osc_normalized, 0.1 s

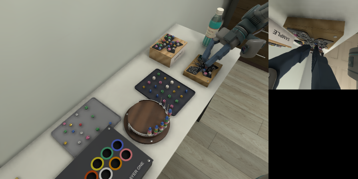R 350 -474 55, 49 71 -51, -82 57 0, 10. Base. Camera 410 145 565, 25 -58 -78, -92 -39 0

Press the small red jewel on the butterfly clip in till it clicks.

[-0.001, -0.001, 0.045, 0.000, 0.000, 0.000, 0.77, 0.000, 0.000, 0.000]
